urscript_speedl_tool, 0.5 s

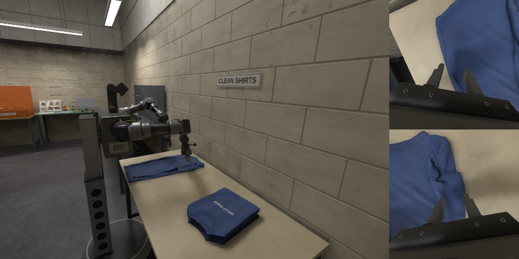R -44 633 1418, 18 98 7, 48 -2 -88, 44. L -227 570 1648, 24 96 11, -3 12 -99, 48. Base. Camera 722, 0 24 97, 100 -2 0

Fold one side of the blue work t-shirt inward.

speedl(in_tool([-0.013, 0.001, 0.016, 0.02, -0.03, 0.00]), a=5) # right
rq_move(160) # right
speedl(in_tool([0.082, -0.086, 0.076, 0.10, 0.20, -0.63]), a=5) # left
rq_move(138) # left
set_base([0.000, 0.000, 0.000])
